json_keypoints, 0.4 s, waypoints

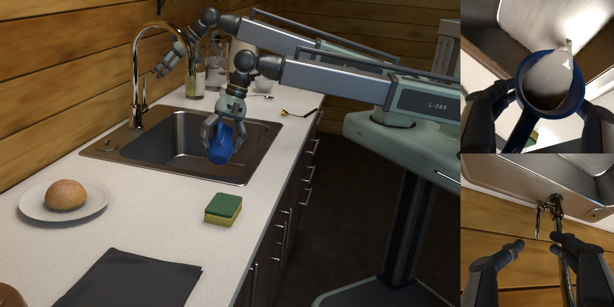R 707 -612 1098, 63 -27 -73, 34 94 -5, 40, tips 0 -29 145, 12 28 146, -12 28 146. L 669 -217 971, 32 8 -94, -93 22 -30, 64, tips 0 46 145, 12 -35 147, -12 -36 146. Camera 1214 828 1463, -45 -80 -40, -88 46 6
{"right": {"points": [632.0, -580.1, 1185.4, 697.2, -640.1, 1099.1, 717.5, -584.0, 1096.1], "thumb": [0.0, -29.1, 145.2], "index": [11.5, 27.7, 146.2], "middle": [-11.5, 27.7, 146.2]}, "left": {"points": [629.9, -226.4, 1083.7, 629.5, -207.8, 957.9, 707.8, -226.0, 983.2], "thumb": [0.0, 45.7, 145.4], "index": [11.5, -35.5, 146.6], "middle": [-11.5, -35.8, 146.5]}}

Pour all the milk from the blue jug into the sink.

{"right": {"points": [632.6, -580.2, 1186.3, 697.2, -639.8, 1099.4, 717.1, -584.1, 1096.2], "thumb": [0.0, -29.8, 145.7], "index": [11.5, 28.0, 146.7], "middle": [-11.5, 28.0, 146.7]}, "left": {"points": [620.6, -243.3, 1073.8, 655.0, -199.5, 961.9, 712.3, -228.4, 990.2], "thumb": [0.0, 14.1, 139.6], "index": [11.5, -10.3, 140.8], "middle": [-11.5, -10.5, 140.6]}}
